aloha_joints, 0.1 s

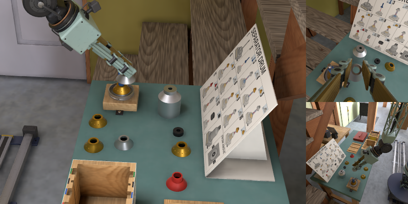R joints -35 39 136 15 -37 -3, 677 389 192, 62 25 -74, 38 -93 1, 30. Torso joints 145. Camera 783 -827 971, -1 80 -60, 100 4 3
[-0.611, 0.686, 2.367, 0.261, -0.648, -0.047, 0.17, 0.145]

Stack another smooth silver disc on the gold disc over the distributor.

[-0.681, 0.677, 2.334, 0.305, -0.617, -0.058, 0.00, 0.145]
